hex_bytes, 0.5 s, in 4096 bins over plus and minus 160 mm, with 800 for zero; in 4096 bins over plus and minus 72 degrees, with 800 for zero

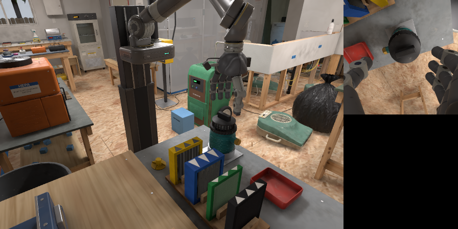R 195 292 672, 0 100 0, -19 0 98, 114, tips 0 -70 176, 30 68 178, 0 68 178, -30 68 178. Camera 536, -2 45 89, 100 4 0

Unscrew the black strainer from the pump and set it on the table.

81C8459357F27FF8024EA8008308068007E280B8007E280B8007E280B
